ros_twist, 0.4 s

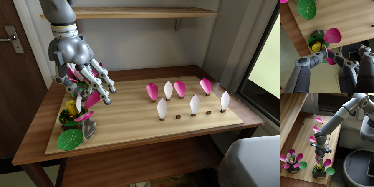R 430 488 203, 0 0 -100, -24 -97 0, 0, tips 0 -14 175, 30 100 174, 0 9 178, -30 100 174. Camera -1 347 488, 81 -10 -57, -11 -99 2

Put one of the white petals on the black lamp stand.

twist: {linear: {x: 0.000, y: -0.002, z: -0.035}, angular: {x: 0.00, y: 0.00, z: 0.00}}
gripper: {position: 0.000}
thumb: {thumb_x: 0.000, thumb_y: 0.000, thumb_z: 0.000}
index: {index_x: 0.000, index_y: 0.000, index_z: 0.000}
middle: {middle_x: 0.000, middle_y: 0.000, middle_z: 0.000}
ring: {ring_x: 0.000, ring_y: 0.000, ring_z: 0.000}
